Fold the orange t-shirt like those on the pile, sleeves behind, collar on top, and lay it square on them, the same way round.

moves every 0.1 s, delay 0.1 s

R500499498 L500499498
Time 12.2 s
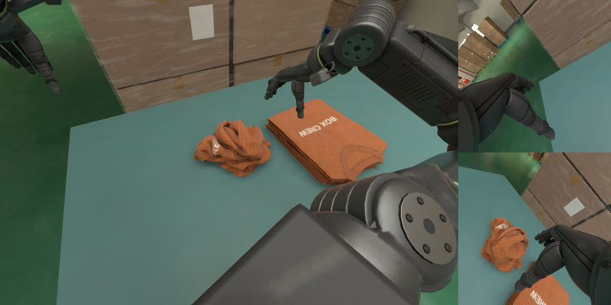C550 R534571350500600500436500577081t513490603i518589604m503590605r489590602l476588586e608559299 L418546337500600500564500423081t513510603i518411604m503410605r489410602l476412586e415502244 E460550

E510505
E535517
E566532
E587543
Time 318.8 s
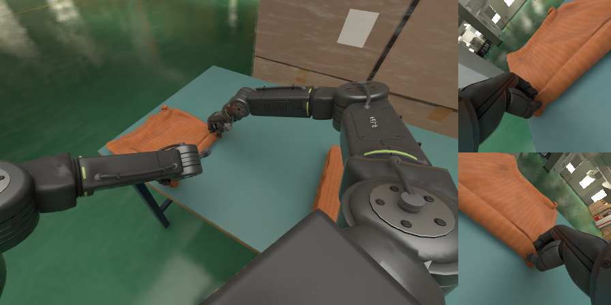C551 R489632385499600500415500553002t516536602i517551606m504548605r490543602l477545592e569564336 L458632336500600500582500442001t515463602i518449606m504451604r489454603l477454592e426556276 E465550

Rt502529482
Li499522490m500509496
hold
R500500499 L499500499
R500495500501501500500 L499495499500500500500t503471482
R500488500 L499488499501501501500e499488500
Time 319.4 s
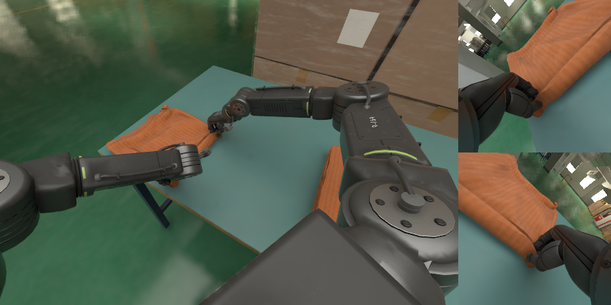C551 R489632385500600500415500553001t516536602i517551606m503548605r490543602l477544592e569564336 L458632336500600500582500442001t515463602i519449606m503451604r489455603l477454592e426556276 E465550

R499478500502501501500 L498478500e498479500
R497469500502502502500e503495500 L497470500502502502500i497522490r500501499l500501500e499473500
R496465500502502503500e505490500 L496466500502502502500e498471499
R496465501502502503500 L496464501502503503500e499471498
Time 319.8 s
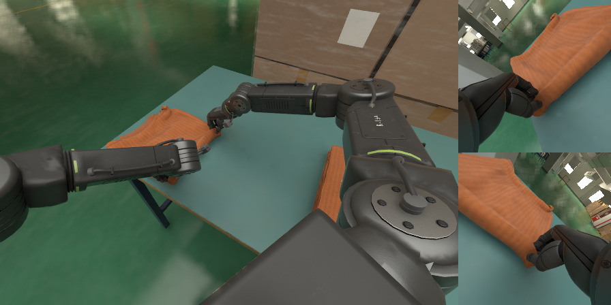C551 R489626385498600502416498554001t516536602i517551606m503547605r490543602l477544592e571562335 L458626335499600501581502441000t515463602i519449606m503451604r489456602l477454592e425550276 E465550

R496465501503501504500t502529482 L495465501503503504500e501471498
R495465502504501506500 L495465502504503506500i499523490e503469497
R495465502504501507500 L495465502505503506500e504470497
R494465502505501507500 L495465502505503507500m501509496e504472496
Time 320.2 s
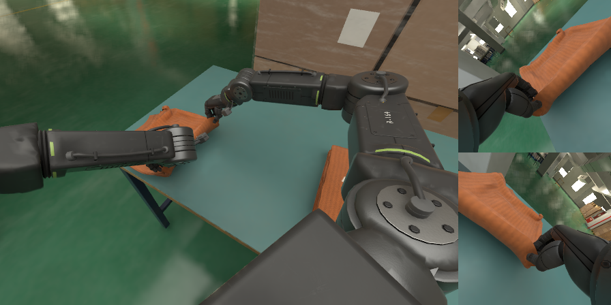C551 R487614386494600505417492555001t516536602i517551606m503547605r490543602l477544592e574558335 L456614337494600505579508439000t515462602i517448606m503451604r489456602l477455592e425539275 E465550

R494466502505501507500 L494466502506503506500e503474495
R494465503505501507500i500476489 L493466502506503507500e503474494
R494465503505501507500 L494466503506503506500e503475493
R494465503505501507500 L494466503505503507500i500524489r500501500e504476493
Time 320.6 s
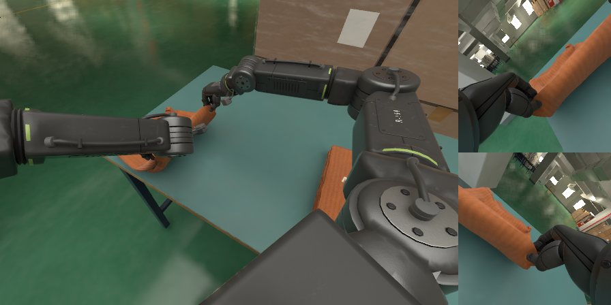C551 R485602387485598511419482555001t516536602i517552606m503547605r490543602l477544592e576555334 L454602338487598512575518437000t515462602i517448606m504451604r489456602l477455592e426529273 E465550

R494466503505501507500 L494466503505503506500t503472482e503477492
R495466502505502507500 L494466503505503507500e503478492
R495465502505502507500 L495465503506503506500e502479491
R496464502505502507500 L495465503506503506500e502480491
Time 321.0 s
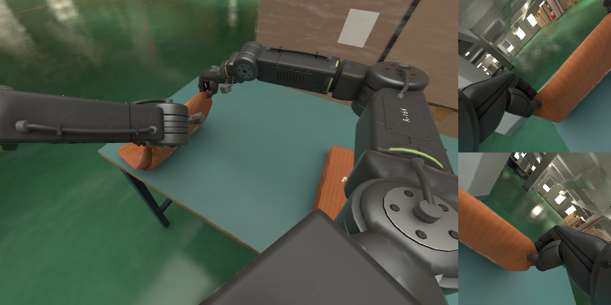C551 R483591389477596517421472555001t516536602i516552606m503548605r490543602l477544592e577553333 L451591340480596519571528435000t515462602i517448606m504451604r489457602l477455592e427521270 E465550

R495463503505502507500 L496464503506503506500
R495463503505502506500 L496463503506503506500
R495463503505502506500 L496463504506503505500
R496463503505502506500 L496463504506503505500
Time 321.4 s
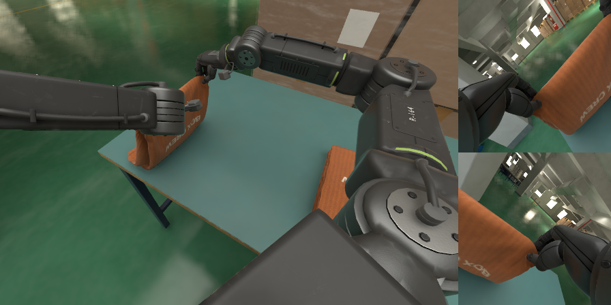C551 R481578391470593523425462555001t516537602i516552606m503548605r490543602l477544592e578551333 L450578342473593526566537435000t515462602i516448606m504451604r489457602l477455592e427514267 E465550

R496462502505502507500 L496463504506503505500
R496463502505503507500r500499500 L496463503506504506500
R497464502505503506500m501489495 L496464503506504506500
R497466502505503506500 L496466502506503505500e502485489
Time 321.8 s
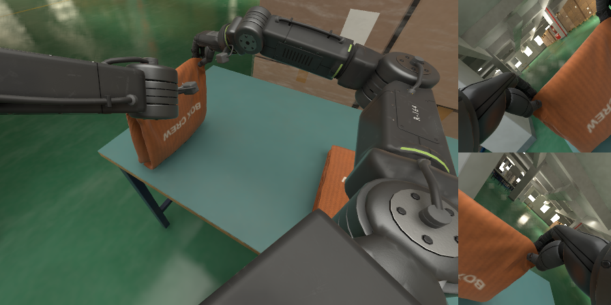C551 R480565392464589529430454555001t516537602i516552606m503548605r490542602l477544592e577549333 L448566344469589534561546435000t515462602i516448606m504451604r489457602l477455592e427508263 E465550

R498468501505502506500 L495468502506503505500e505483489
R498470500505502506500l500499500 L494470502506503505500e506482488
R499472498505503506500 L493472501506503505500e507481487
R499473496505503506500 L492475499506503505500e509480485
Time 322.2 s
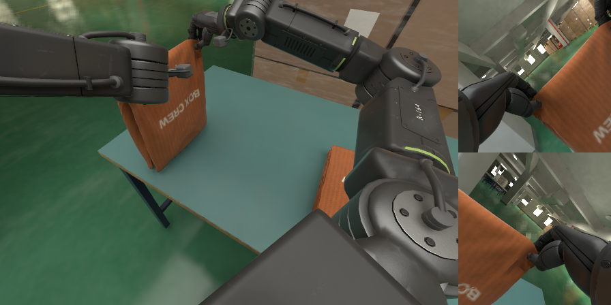C551 R479554394459584535435446554001t515537602i516552606m503548606r490542602l477544592e577548333 L447554346465584541555554436000t515461602i516448606m504451604r489457602l477455592e427503259 E465550

R498475492504504505500 L490476496505503504500e507480483
R497477488504504504500 L489477493505503503500e501483482
R496477482504504504500 L487477490505503503500
R495478478504504504500t503528483 L485478487504503503500
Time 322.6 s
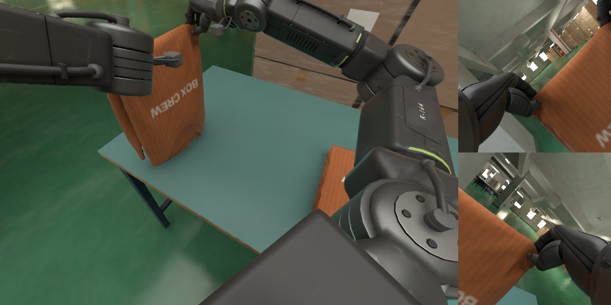C551 R478546392456580541441440553001t515537602i516552606m503548606r490542602l477543592e577546333 L443546346463580547550560438000t515461602i516448606m504451604r489457602l477455592e429496253 E465550

R494478474504504504500 L483478484504503503500
R493480471504504503500 L482479482504503503500
R492480467504504503500 L481481479505503503500
R491482464504504503500 L479482477505503503500e483492472
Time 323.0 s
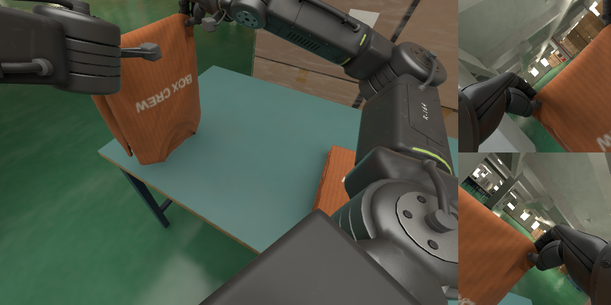C551 R476538385454575547446434553000t515537602i516552606m503548606r490542602l477543592e577546333 L438538341462576553545565439000t515461602i516448606m504451604r489457602l477455592e424492245 E465550

R491483461504504504500i500474489m501488494 L478483475504503503500
R491484458504504504500 L477484474504503503500
R491485456504504504500t502528483 L477486473504503503500
R491487457503503503500t502529482i499474488r500499500e487492505 L477487473504503503500
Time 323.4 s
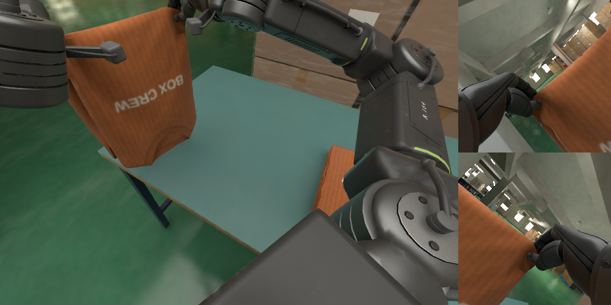C551 R473532372453571553452430552000t516537602i517552607m502548606r490542602l477543592e576545334 L431532334461572558540570441000t515461602i516447606m504451604r489457602l477455592e418490235 E465550

R492490463503503502500m502487494l500499500e489491504 L480490476503502503500e477506473
R495493472502502502500 L485493482503502502500e482506479
R498496483 L492496489
Rt502529482 L496498495
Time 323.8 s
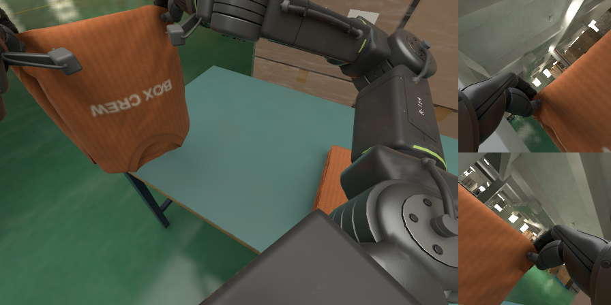C551 R471528360453567557457426551001t516538602i518552607m505549607r490541602l477543592e573542336 L424528326461568562536574443000t515461602i516447606m504451604r489457602l477455592e410491225 E465550

Rm499486493
R500499499
hold
Ri498473488
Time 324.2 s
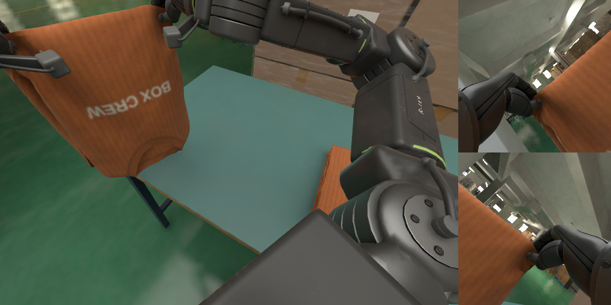C551 R471528358453567557457426551001t516538602i518553607m504549607r490541602l477542592e572541335 L423528325461567563536574443000t515461602i516447606m504451604r489457602l477455592e409491223 E465550

E508497
E532489
E563480
E586472
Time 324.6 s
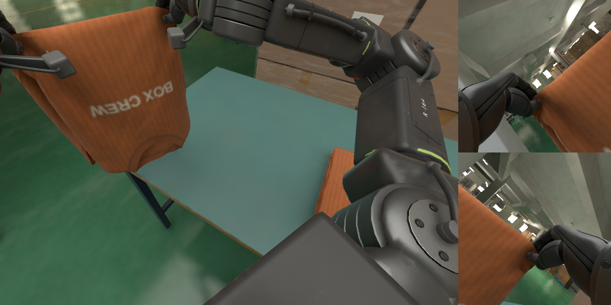C550 R475528359455567559459426553001t516538602i518552607m504549607r490541602l477542592e575542333 L426528328463567564534574442000t515461602i516447606m504451604r489457602l477455592e409491226 E467549

Rr500499500 E588472
E568478
hold
hold
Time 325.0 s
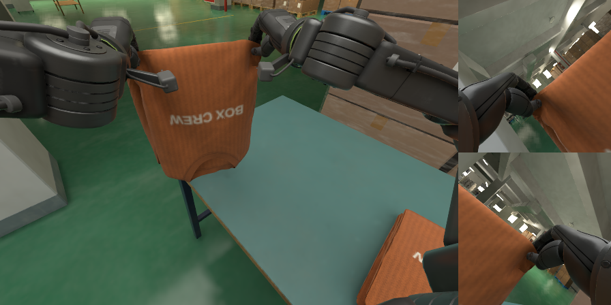C544 R519530359477567571479426563001t516538602i518552607m504549607r490540602l477542592e605544301 L462530346487567573512574434000t515461602i516447606m504451604r489457602l477455592e412493256 E487543

hold
hold
hold
hold
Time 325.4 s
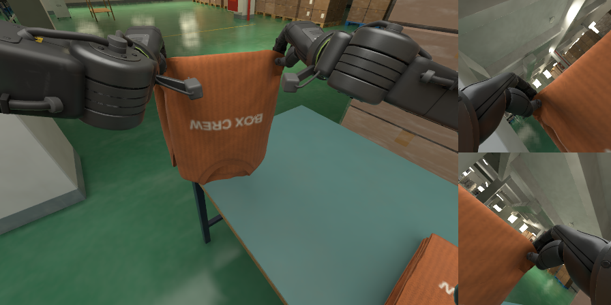C543 R527531357481567572483426565001t516538602i518552607m504549607r490540602l477542592e609544294 L469531348491567574508574433000t515461602i516447606m504451604r489457602l477455592e414494261 E490542

hold
hold
hold
hold
hold
